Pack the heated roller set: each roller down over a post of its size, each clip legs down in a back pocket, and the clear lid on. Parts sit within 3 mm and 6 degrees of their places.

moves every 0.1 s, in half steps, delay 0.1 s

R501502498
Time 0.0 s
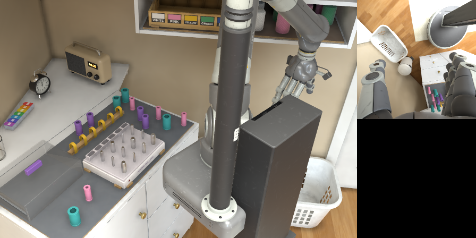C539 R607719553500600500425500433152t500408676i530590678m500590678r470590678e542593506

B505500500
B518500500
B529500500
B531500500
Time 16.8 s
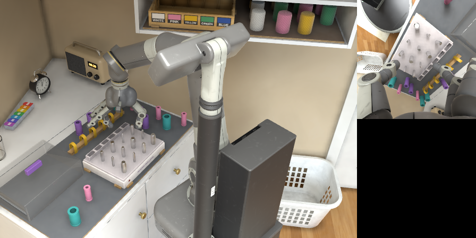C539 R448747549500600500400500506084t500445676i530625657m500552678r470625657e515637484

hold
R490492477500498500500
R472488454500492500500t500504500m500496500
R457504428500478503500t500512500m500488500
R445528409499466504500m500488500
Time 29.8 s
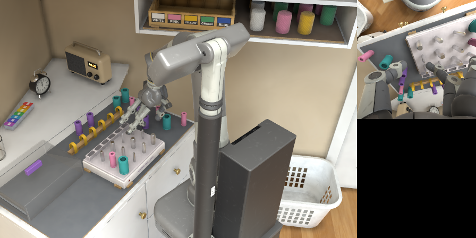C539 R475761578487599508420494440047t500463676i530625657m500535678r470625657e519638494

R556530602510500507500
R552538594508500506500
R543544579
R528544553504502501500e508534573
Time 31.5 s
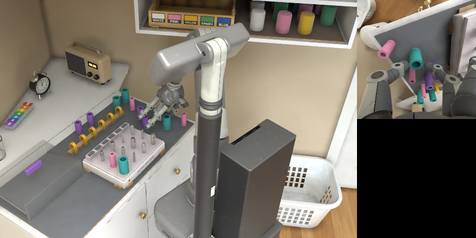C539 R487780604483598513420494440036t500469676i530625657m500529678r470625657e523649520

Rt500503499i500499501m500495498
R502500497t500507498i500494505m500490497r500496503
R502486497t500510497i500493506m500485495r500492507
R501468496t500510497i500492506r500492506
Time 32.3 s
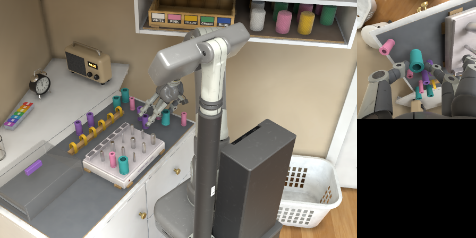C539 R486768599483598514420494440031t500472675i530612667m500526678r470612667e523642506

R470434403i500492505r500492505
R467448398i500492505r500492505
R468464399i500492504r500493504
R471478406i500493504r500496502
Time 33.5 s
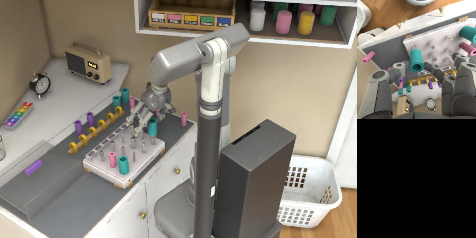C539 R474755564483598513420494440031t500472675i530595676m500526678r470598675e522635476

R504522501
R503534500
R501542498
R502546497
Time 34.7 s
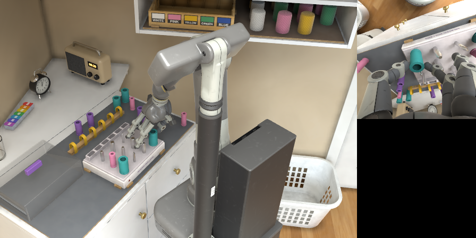C539 R474769565483598513420494440037t500469676i530595676m500530678r470598675e521637486

R501482498i500519489r500519488
R504464501i500523486m500502500r500519487
R515446514500502500500i500516488r500513490
R529442532500504500500t500504500i500511491m500496500r500510492
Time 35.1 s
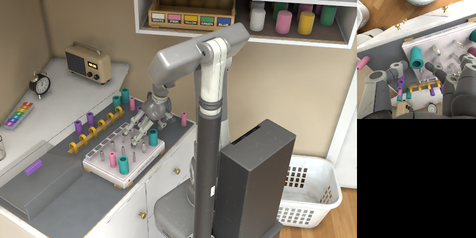C539 R475763565483598513420494440044t500465676i530616664m500533678r470617664e521636481

R547462560500506500500t500502500m500496499r500506495
R565490583500508500500t500506499i500499501m500491498r500498501
R571512593500510500500t500501500i500501499m500498500r500501499
R572524591500512500500t500504499i500499501m500494499r500499501
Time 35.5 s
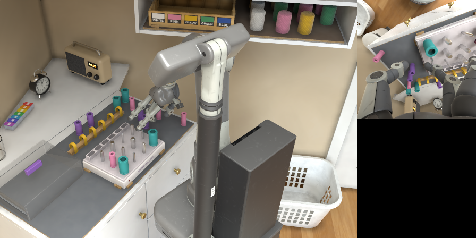C539 R486757580484598514417494444034t500469675i530622659m500527677r470621660e523637489

R570534587500512500500t500501500i500502498m500502501r500503497
R567544585500512500500t500503500i500501500m500496500r500499500
R561548575503510500500t500500501i500502499m500503501r500502498
R552550564503508500500
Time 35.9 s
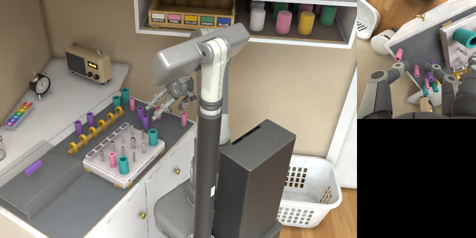C539 R500765600485598514413493452030t500471675i530624657m500525678r470623658e526643508

R537546545
R522540527503502500500
R508522509
R503506500i500502498
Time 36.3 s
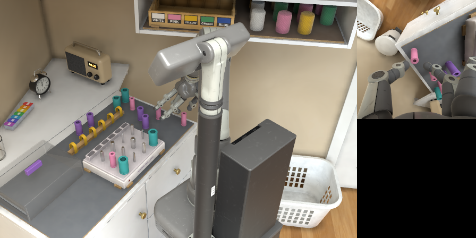C539 R507774609485598515411493454034t500470676i530623659m500528678r470625656e528647517

hold
hold
R500510500
R499518502t500505500i500502498m500496500
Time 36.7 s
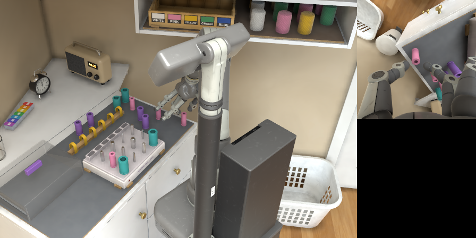C539 R507774609485598516411494455034t500470676i530623659m500528678r470625656e528647516

R499526502m500495500
R501528498t500505500m500495500
R502524497t500505500m500495500
R501514498t500505500m500495500
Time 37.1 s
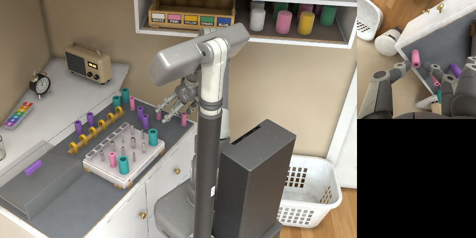C539 R507780609485598516411494454025t500475676i530622660m500523678r470625656e528649520

R501508498t500502499m500498499
R501502498t500505498i500501499m500493497r500496503
R502488497t500508497i500497503m500487495r500493506
R499470494t500510497i500493506m500485495r500493506
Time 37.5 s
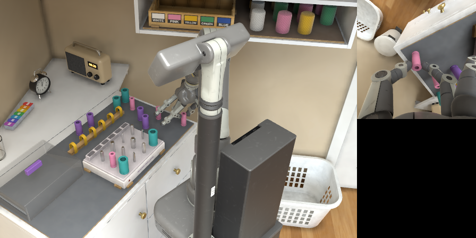C539 R507780609485598516411494454019t500477675i530621660m500520677r470623658e528649520

R485450484t500510497i500491507r500492506
R469438472i500492506m500486495r500492506
R449436452i500494504r500492505
R431440439i500495503r500492505
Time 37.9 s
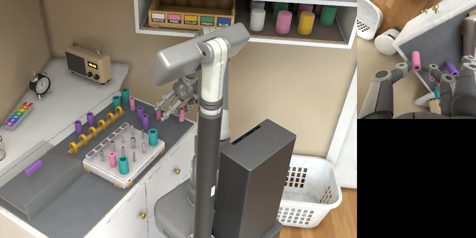C539 R503771606485598516411494454016t500479675i530613667m500519677r470614665e526645513

R420450430i500495503r500492505
R418460426i500494504r500492505
R416468425t500509497i500494504m500486495r500492504
R415474424r500492504
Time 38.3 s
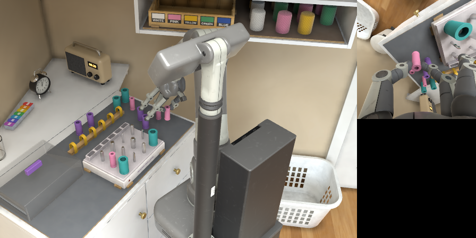C539 R484758590485598517411494455015t500479675i530605672m500518677r470604672e521638494

R419480427t500509497i500499500r500493504
R429486435
R445496449i500500499r500497502
R462502464t500509497i500497501
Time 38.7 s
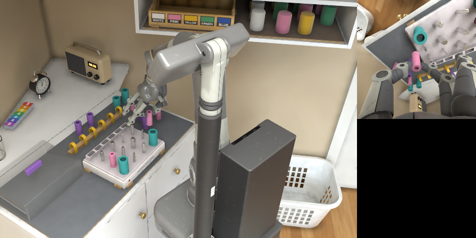C539 R467754575486598516411495455013t500480675i530603673m500517677r470596676e519637485

R479504482i500495502
Rt500508497i500494503m500488496
Ri500495502m500489496
Rt500507498m500490497
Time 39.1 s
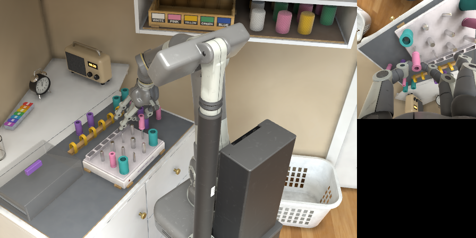C539 R463755572486598516411494455012t500481675i530597675m500517677r470595676e519636485

Rt500506498i500498501m500491497
R503504500
R503510500t500505498m500491497
R503524500m500492497
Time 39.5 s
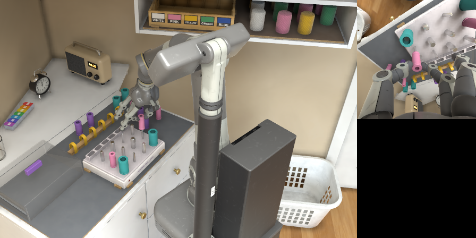C539 R463756572485598516411494455014t500480675i530595676m500518678r470595676e519637486

R504536498t500504498m500492497
R502544497
R502546497t500505498m500491497
R501542498t500507498m500489496
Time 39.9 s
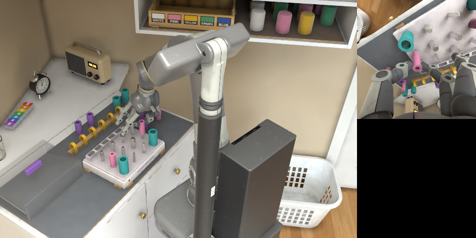C539 R463765572486598516411494455016t500479675i530595676m500518678r470595676e517638491

R501532498t500506498m500491497
R502520497t500502499m500497499
R502510497t500499500m500501500
Rt500498500m500502500
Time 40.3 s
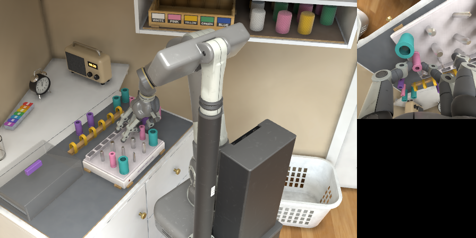C539 R463769572485598516411494455017t500478675i530595676m500519678r470595676e516639494

R501502498t500497500m500503500
Rt500496500m500504500
R501498498t500494500i500515492m500506500r500515492
R501482498t500496500i500520489r500519489
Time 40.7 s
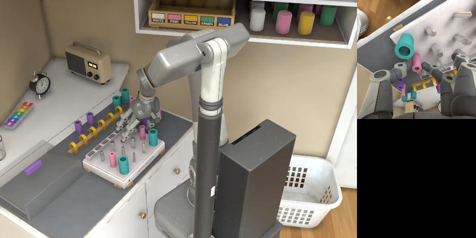C539 R463770572485598516411494454026t500474675i530598675m500524678r470598675e516639494

R500464503i500519488r500518489
R500458527i500515489r500515489
R497466558t500495500i500511491m500504500r500512491
R493490587i500508494m500505500r500508493
